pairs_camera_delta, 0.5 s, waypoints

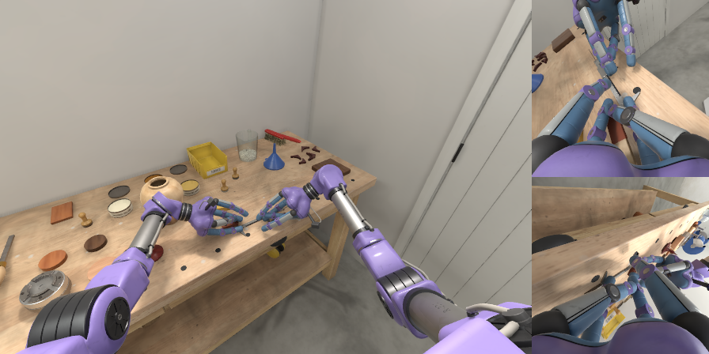R 12 169 871, -75 61 25, -66 -71 -25, 0, tips 0 28 160, 32 5 190, -1 36 190, -33 4 190. L -99 166 850, 85 26 45, 39 25 -88, 0, tips 0 -27 161, 32 -5 189, -1 -36 191, -24 -2 187. Camera 667, 0 -82 -57

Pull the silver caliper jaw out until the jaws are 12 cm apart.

R: position x=+3 y=-11 z=-7 rotation rx=-0.4 ry=+0.7 rz=-0.4 thumb thumb_x=+0 thumb_y=+0 thumb_z=+0 index index_x=+0 index_y=+0 index_z=+0 middle middle_x=+0 middle_y=-2 middle_z=-1 ring ring_x=-6 ring_y=-12 ring_z=+1 | L: position x=+0 y=+4 z=+2 rotation rx=+0.0 ry=-0.2 rz=+0.2 thumb thumb_x=+0 thumb_y=+0 thumb_z=-1 index index_x=+0 index_y=+0 index_z=+0 middle middle_x=+0 middle_y=+2 middle_z=-1 ring ring_x=-29 ring_y=-9 ring_z=+5
